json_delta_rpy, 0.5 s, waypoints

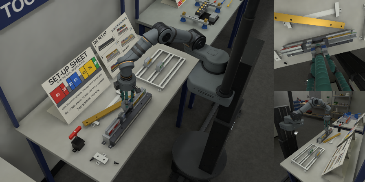R 410 396 1013, 0 0 -100, 50 -87 0, 44. Base. Camera -221 1310 2295, 36 -58 -73, -85 -53 0

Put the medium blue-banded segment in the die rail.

{"arm": {"position": {"x": 1.2, "y": -0.5, "z": -4.4}, "rotation": {"roll": 0.2, "pitch": -0.4, "yaw": 0.0}, "grip": 0.26}, "base": {"forward": 0.0, "left": 0.1, "turn_left": 0.0}}
